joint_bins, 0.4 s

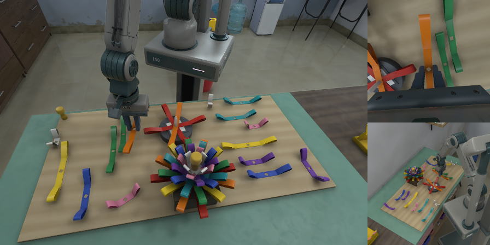R joints -4 39 0 112 0 29 -17, 532 32 66, 0 0 -100, 35 -94 0, 17. Torso joints 592. Base. Camera 866 318 545, -64 -22 -74, -36 93 4

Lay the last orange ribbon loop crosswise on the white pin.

104 111 111 135 143 139 183 29 128 128 128 128
